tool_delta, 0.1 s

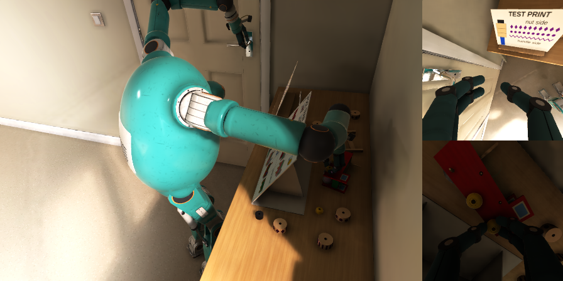R 358 828 817, 0 100 -3, 37 -3 -93, 15, tips 0 -17 145, 12 13 146, -12 17 147. L 104 566 1465, 35 90 25, -14 32 -94, 27, tips 0 22 146, 12 -22 146, -12 -22 146. Base. Camera 907, -7 62 78, 99 11 0

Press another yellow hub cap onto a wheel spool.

R500500505500500500486t500510497i500494498m500491497 L500500500500500500501t500500500i500500500m500500500 B500500500
